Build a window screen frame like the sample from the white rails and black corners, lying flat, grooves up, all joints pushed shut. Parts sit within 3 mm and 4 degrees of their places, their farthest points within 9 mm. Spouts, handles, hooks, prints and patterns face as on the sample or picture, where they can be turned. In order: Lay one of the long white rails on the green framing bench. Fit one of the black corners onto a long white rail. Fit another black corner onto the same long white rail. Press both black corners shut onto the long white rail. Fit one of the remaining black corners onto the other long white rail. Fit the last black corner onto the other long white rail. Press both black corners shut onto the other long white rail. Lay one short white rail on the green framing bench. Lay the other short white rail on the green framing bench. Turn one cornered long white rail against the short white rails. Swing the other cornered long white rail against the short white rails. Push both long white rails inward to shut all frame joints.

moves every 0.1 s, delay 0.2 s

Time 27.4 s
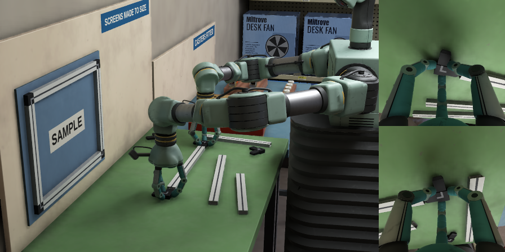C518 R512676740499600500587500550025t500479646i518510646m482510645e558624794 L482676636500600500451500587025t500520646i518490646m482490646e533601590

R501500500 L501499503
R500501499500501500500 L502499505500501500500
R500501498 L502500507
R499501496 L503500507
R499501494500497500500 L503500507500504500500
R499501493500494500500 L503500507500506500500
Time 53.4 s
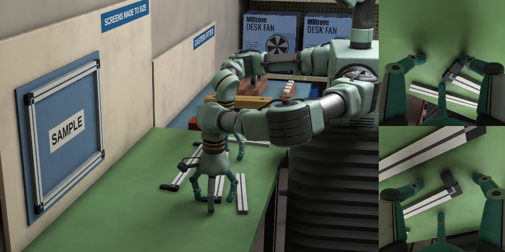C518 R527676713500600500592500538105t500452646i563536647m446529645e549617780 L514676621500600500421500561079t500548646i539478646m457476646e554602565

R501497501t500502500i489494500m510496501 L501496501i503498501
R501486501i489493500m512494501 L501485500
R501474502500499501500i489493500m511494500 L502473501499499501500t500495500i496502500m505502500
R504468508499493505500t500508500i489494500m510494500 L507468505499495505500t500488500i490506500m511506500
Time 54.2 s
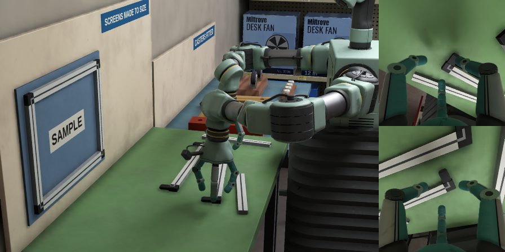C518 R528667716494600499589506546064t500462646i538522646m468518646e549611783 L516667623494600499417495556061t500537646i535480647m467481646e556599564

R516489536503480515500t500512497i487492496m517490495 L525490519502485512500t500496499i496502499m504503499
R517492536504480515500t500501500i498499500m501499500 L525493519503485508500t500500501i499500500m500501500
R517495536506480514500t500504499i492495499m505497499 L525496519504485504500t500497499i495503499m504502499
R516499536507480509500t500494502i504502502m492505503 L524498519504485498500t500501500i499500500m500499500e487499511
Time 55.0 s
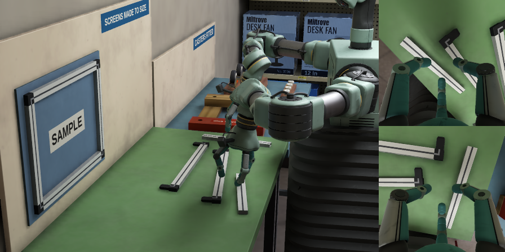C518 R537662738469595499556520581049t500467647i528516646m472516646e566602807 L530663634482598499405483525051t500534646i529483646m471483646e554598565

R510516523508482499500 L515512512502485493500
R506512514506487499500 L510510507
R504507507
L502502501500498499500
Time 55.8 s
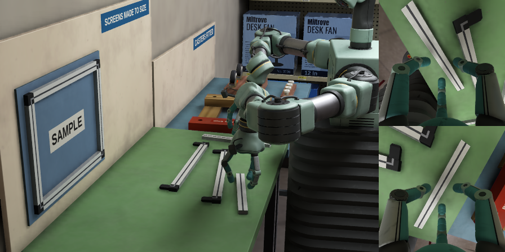C518 R541668749470595502534509593052t500466647i529517646m471517647e575602815 L537668639493600500400493506052t500534647i530483647m471483647e549602570

hold
R500499501 L502498501
L502498502
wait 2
R500499500
hold
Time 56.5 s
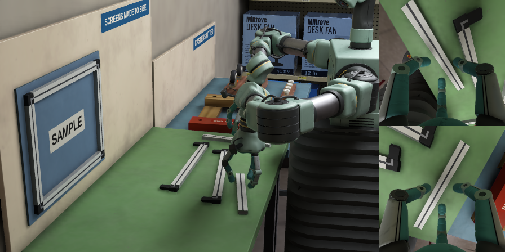C518 R541668749470595502535509593052t500466647i529517646m471517647e575602815 L537667639493600500400493506052t500534647i530483647m471483647e549602570

hold
R501502500500500497500 L500502500500500499500
R500507500499500491500 L500508499500500498500
R500512500499500486500 L500513499500500497500
R499515499498500482500 L501516499500500496500
R499516499498500482500 L500517500500500496500
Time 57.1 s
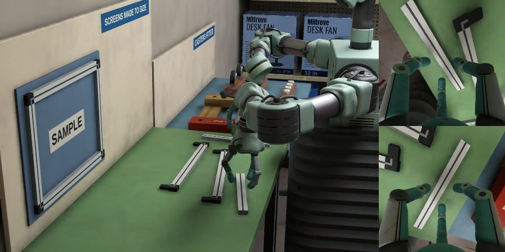C518 R541669749473596502535508593052t500466647i529517646m471517647e575602815 L537668639494600500400494506052t500534647i530483647m471483647e548602570

R499515499498500482500 L500516500500500496500
R500512500499500486500 L501513501
R500509500 L501509501
R501505501500500496500
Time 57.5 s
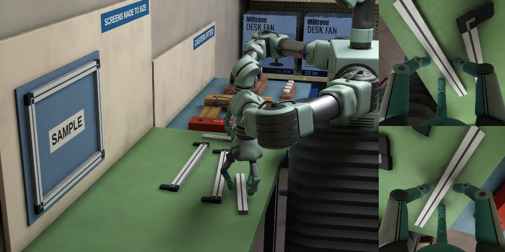C518 R541674749492600500536503593052t500466647i529517646m471517647e572604813 L537674639498600500400498506052t500534647i530483647m471483647e548605571

hold
R501502501 L501501500
Rt500501500 Lt500498500i498500500m501501500
Rt500510500i492496500m507496500 Lt500490500i491505500m508505500
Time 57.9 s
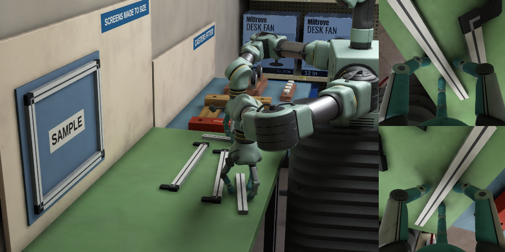C518 R541676749500600500536500593051t500466647i530517646m471517646e571605811 L537676639500600500400500505052t500534647i530483647m471483647e548607571

Rt500512500i490495500m510494500 Lt500488500i489506500m511506500
Rt500511500i490494500m510494500 Lt500497500i494503500m505503500
Ri496497500m504497500 Lt500497498i495503498m504502498
Rt500502499i500499500m501499500 Lt500494496i493504496m507504496
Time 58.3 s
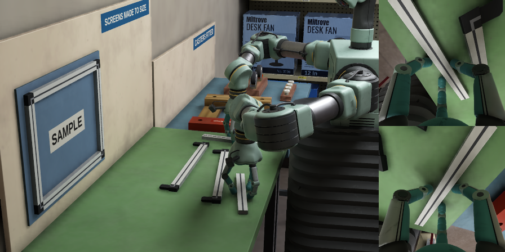C518 R541676749500600500536500593040t500473647i524514646m475514647e571605811 L537676639500600500400500506039t500526647i525486647m476486647e548607571

Rt500505498i496497498m504497498 Lt500491496i491505496m509506496
Rt500509496i492494496m508494496 Li494505497m506505497
Rt500511496i490493495m511493495 Lt500492498m504506498
R502499501i492493496m508493496 L501496501i495505498m505505498
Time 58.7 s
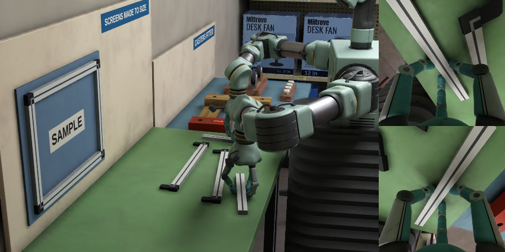C518 R541676749500600499536501593034t500475647i521513647m479513647e571605811 L537676639499600500400499506030t500525645i519488645m481488645e548607571

R502495502i495493497m505493497 L502492501
R502489502i494494497m505494497 L501486501
R502482501 L501480501
R502481500 L501481500
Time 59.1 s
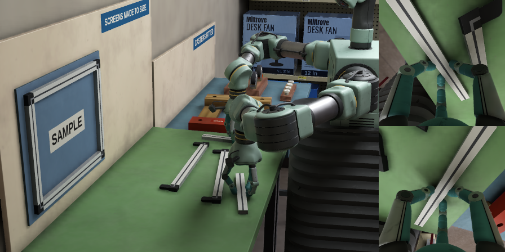C518 R541676749500600500536501593027t500476647i516512645m484512645e571605811 L537676639500600500400500505028t500525646i517488644m483488644e548607571

R501486500
L501493500t500491496i498505498m502505498
hold
hold
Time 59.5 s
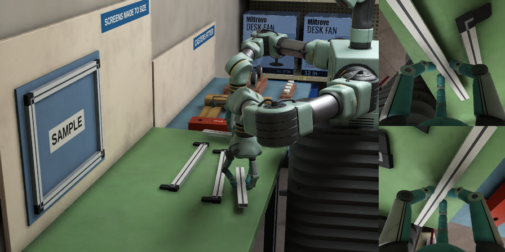C518 R541671749500600500536500593026t500476647i515512644m485512644e571602812 L537671639499600500400499506027t500525646i516488644m484488644e548604571

hold
R493494498500507500500 L505494508500501500500
R485490496500515500500 L509490517500503500500
R474488493500522500500 L513488528500504500500
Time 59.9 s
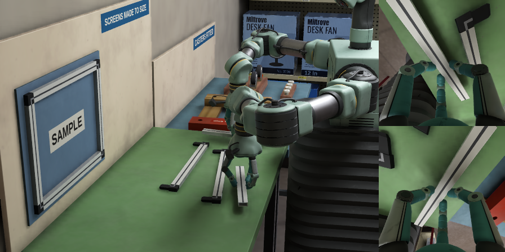C518 R541671749500600500536500593025t500476647i514512644m485512644e571602812 L537671639500600500400500506027t500525646i516488644m484488644e548604571

R467489492500524500500i497494498 L515489534500504500500t500491497i499506499m501506499e472495533
R463490490500525500500 L516491538500504500500e470496537
R462492490500525501500 L517492540500504500500e469496541
R462494490500525501500 L518493540500504500500
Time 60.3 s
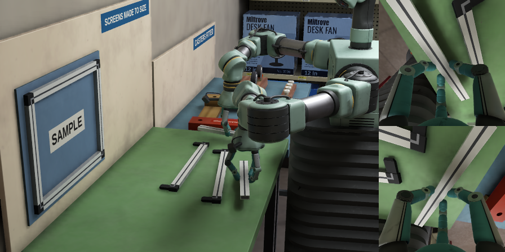C518 R534668747500600500553500585025t500476647i514512644m485512644e568601809 L540668646500600500400500509027t500525646i516488644m484488644e542603577

R461493490500525501500 L519493541500505500500
R461495490500524500500 L519495541500505500500
R461496490500524500500 L518497541501504500500
R461497490500524501500 L518498540501504500500
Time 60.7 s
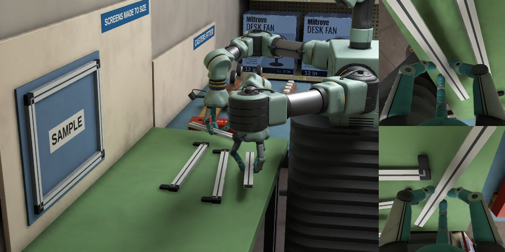C518 R521666744500600500574500567025t500476647i514512644m485512644e561601802 L545666659500600500401500514027t500525646i516488644m484489644e533602591

R461498490500525501500 L517498540501504500500
R462499490500525501500 L518499540500504500500
R462500490500525501500 L518500541500504500500
R462500490500525501500 L518501541500504500500
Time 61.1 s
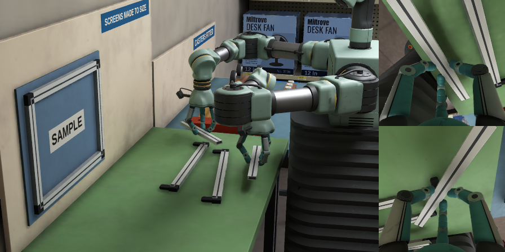C518 R508666741500600500590500544025t500476647i514512644m485512644e555602794 L550665672500600500402500518027t500525646i516488644m483489644e526603607

R461501490500525501500 L518502540500505500500
R461502490500525501500 L518503540501505500500
R461504489500524500500 L518504540501504500500t500490496i500506499m500506499
R462505489500524500500 L518506540501504500500
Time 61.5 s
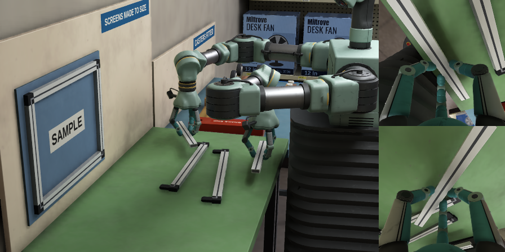C518 R495666738500600500598500518025t500476647i514512644m485512644e549603784 L556666685500600500403500523027t500525646i516488644m483489644e522604625

R463506490500524501500 L518507539500504500500
R468508491500525501500 L515509533500505500500
R475510493500524501500 L512511526500504500500
R485515496501517501500 L508514516
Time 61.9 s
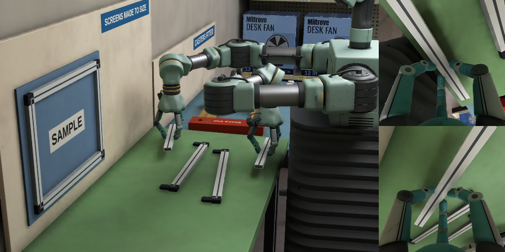C518 R482668735501600500600499491025t500476647i514512644m485512644e544605770 L561668698500600500404500528027t500525646i516489644m483489644e521607641

R493517498 L505517508
R499516499 L503517503
R501513500 L502514500
R502508500
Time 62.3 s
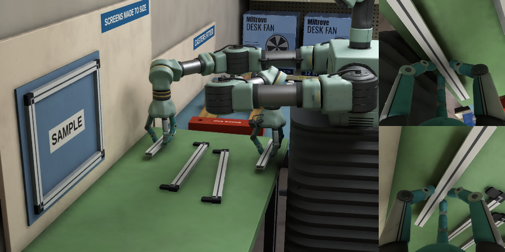C518 R476673733500600500595500470025t500476647i514512644m485512644e541608760 L564673705500600500405500531027t500525646i516489644m483489644e522610650

L501503500
hold
hold
R503500499 L501498499500501500500
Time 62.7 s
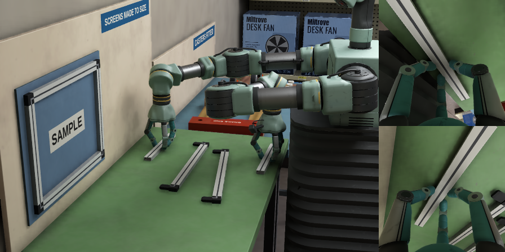C518 R475676733499600501595501469025t500476647i514512644m485512644e541610759 L564676705500600500405500531027t500525646i516489644m483489645e523613650

R504499498 L501497498
R504500498 L501498498i501506499
R503501498499501499500 L501499499
R503502499 L501500499
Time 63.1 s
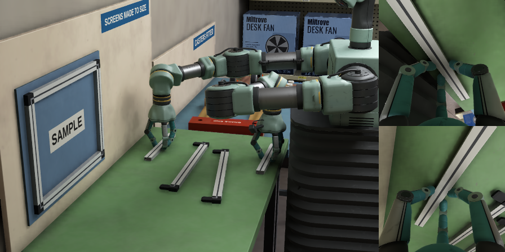C518 R475676733499600501595501469025t500476647i515512644m485512644e541610760 L564676705500600500405500532027t500525646i516489644m483489645e522613650

R503503499t500507497i497496498m503495498 L501501500t500492497i500504499m500504499
Rt500502499i499498499m501498499 Lt500497499i500502500m500502500
Rt500499500i501500500m499500500 Lt500501500i501500500m499500500
Rt500498500i502501500m498501500 Lt500502500i502499500m498499500
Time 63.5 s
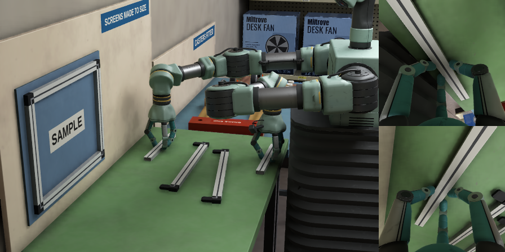C518 R475676733499600500595501468025t500476646i514512644m485512644e541611760 L564676704500600500405500532028t500525646i517488644m483488645e522613649

Rt500496500i503501500m497501500 Lt500504500i503499500m496499500
Rt500495501i504501500m496502500 Lt500505500i505498500m495498500
R503502499t500489501i512504501m488504501 Lt500509501i510496501m490496501
Rt500487502i515504502m488503502 L501500499t500510501
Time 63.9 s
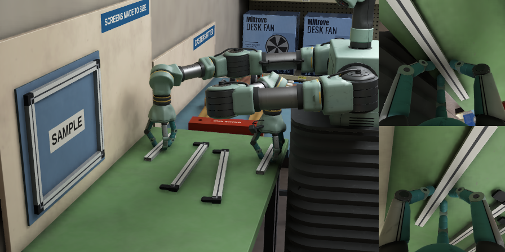C518 R475676733499600500595501468030t500475645i516514644m483514644e541611759 L564676705500600500405500532033t500527646i519487645m481487645e522613649

Rt500487502i511503502 Lt500509501i507498501m494498501
Rt500490502i508502502m493501502 Lt500507501i504499501m496499501
R502500500t500493501i506502502m494501502 L500498500t500505501i504499501m496499501
R502491500i506502502 L500489500t500501500i501500501m499500501
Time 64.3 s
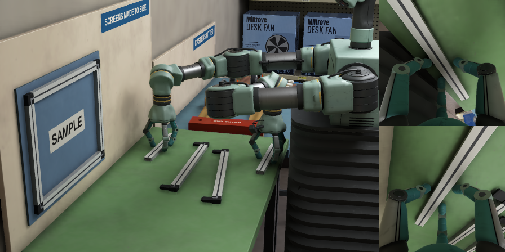C518 R476676733499600500595501469049t500465646i527517645m473517646e541611759 L564676704500600500405499532050t500536646i527484645m473484645e522613649

R503481499500499500500t500501500i501500501m500499501 L499478498t500495499i495503499m505503499
R506474494500499505500t500508498i493496498m506496498 L492469492502498502500t500490498i490506497m510506497
R511472488499499511500t500512497i487493496m512494496 L482467483504497504500t500490498i490506497m510506497
R516475481499499516500t500502500i500501500m499501500e509498537 L471471474506495506500t500501501i505497502m494497502
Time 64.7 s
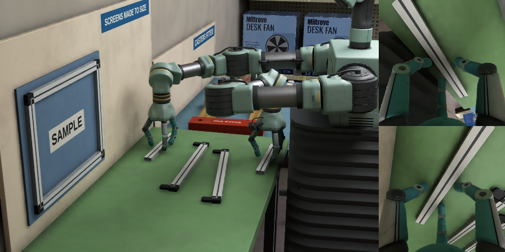C518 R475674733500600500595500469056t500462647i531517647m470516647e541610760 L564673704500600500405500532047t500535646i526485646m474485646e522611649

R518477475498499517500t500498501e511503534 L462476467507494507500i509495503m491495503
R519479472497499518500 L456482463507494509500
R519480471496499517500 L454487461507494511500
R519482471496498517500i501500500 L454492461508494514500
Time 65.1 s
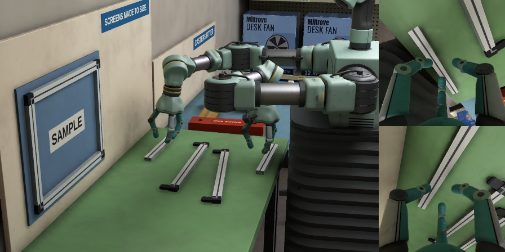C518 R479666727483599499594516470049t500466646i528516646m473516646e544607771 L554664697493600506404492526048t500533646i527484646m473484646e521604637

R520484471496498516500 L455497461508494516500
R519486471496498511500 L455501462505494514500
R518488472 L455506463502494510500
R515492476498499502500 L461513468500494505500
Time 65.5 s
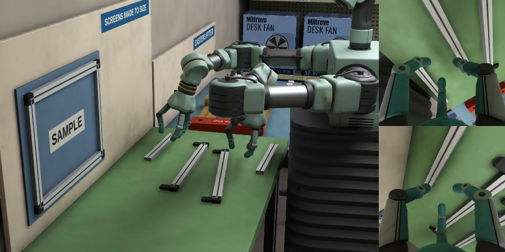C518 R484661718465594495590532471051t500466646i529517646m471516647e546608777 L538662685478597514405476519051t500534646i529483647m471483647e523600615

R512496481498498500500 L468518475499494503500
R508499489 L481515484
hold
R503499499500500500500
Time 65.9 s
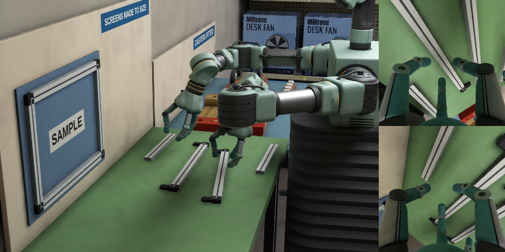C518 R488658710462592492590534471051t500466646i529517646m471516647e546608776 L526666675472595513405470512051t500534646i529483647m471483647e528602600

hold
hold
hold
L500504501498499494500
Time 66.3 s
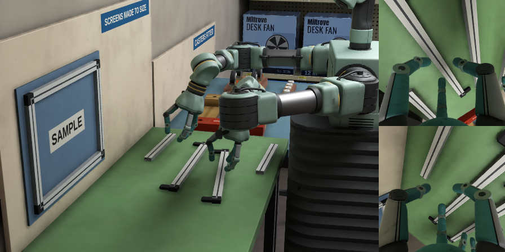C518 R489659709463592492590534471051t500466646i529517646m471516647e546608775 L524668673471595512405469511051t500534646i529483647m471483647e529604598

L500509502495499488500e496501508
L500514502493500484500
L500515502493500482500
L500516502493500483500
L500514502494500484500
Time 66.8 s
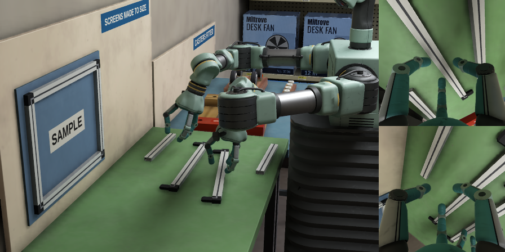C518 R489658709463592492590534471051t500466646i529517646m471516647e546608775 L524670673480598508403479512051t500534646i529483647m471483647e528604600

L500511501495500489500
L501507501
L501504500
hold
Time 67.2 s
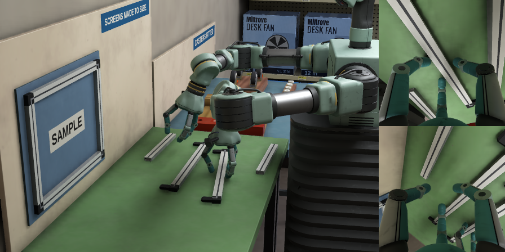C518 R489659709463592492590534471051t500466646i529517646m471516647e546608775 L524675674498600501401497513051t500534646i529483647m471483647e527606604

hold
L501501500500500500500t500496500i496502500m504502500
Lt500488500i489506500m511506500
Lt500488500
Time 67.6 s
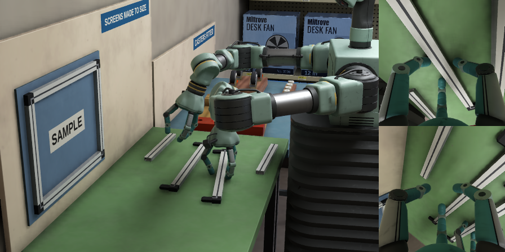C518 R489658709463592492590534471051t500466646i529517646m471516647e546608775 L524676674500600500401500512051t500534646i529483647m471483647e526606604

Lt500498499i496502499m504502499
Lt500496498i494504497m506504497
Lt500492496i491506495m510506495
L501499500m509506496
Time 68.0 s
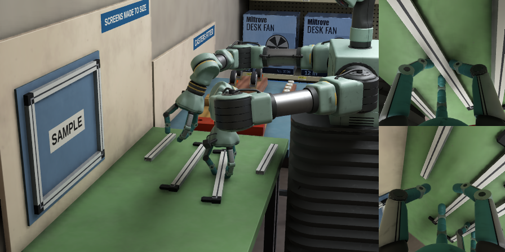C518 R489658709463592492590534471051t500466646i529517646m471516647e546608775 L524676674500600500401500512035t500525647i522487647m478487647e526606604

L502495500i494505498m506506498
L502490500i497506499m502506499
L501484500t500490497i498506499m501506499
L501480500i499506499
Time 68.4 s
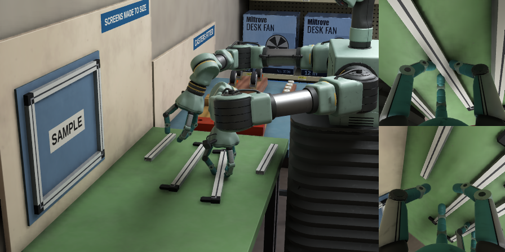C518 R489659709463592492590534471051t500466646i529517646m471516647e546608775 L524676674500600500401500512028t500525646i517488644m484488644e526606604

L501482501
L501488501t500491496i499507498m501507498
hold
hold
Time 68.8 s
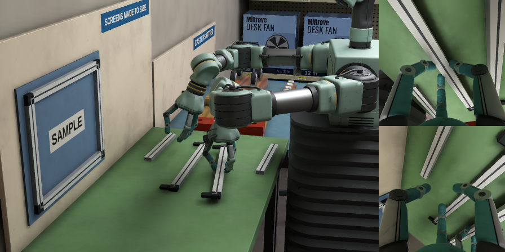C518 R489659709463592492590534471051t500466646i529517646m471516647e546608775 L524672674500600500401500512028t500525646i517489645m483488645e527603604

hold
Li500506499m500507499
R502499499 L501497498500502500500
R505499495 L501492491500509500500i501507499m499507499
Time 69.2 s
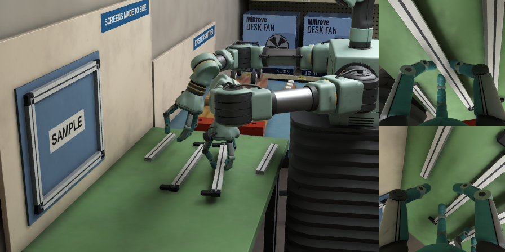C518 R489659709463592492590534471051t500466646i529517646m471516647e546608775 L524671674500600500401500512028t500526646i517489645m483489645e527603604

R508500490 L501487481500515500500t500491497i495504497m506504497
R512503485499500500500 L500485471500520500500
R514505482 L500486465500522500500
R515508480498499499500 L499489461500523500500
